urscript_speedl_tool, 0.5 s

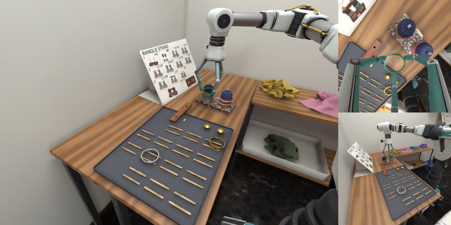R 193 357 714, 0 100 -1, 93 0 -38, 60, tips 0 -35 199, 32 19 199, -32 18 199. Camera 485, 1 56 83, 100 -1 0

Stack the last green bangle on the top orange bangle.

speedl(in_tool([0.167, -0.031, -0.015, 0.00, 0.00, 0.00]), a=5)
rq_move(190)
set_thumb([0.000, 0.000, 0.000])
set_index([0.000, 0.000, 0.000])
set_middle([0.000, 0.000, 0.000])
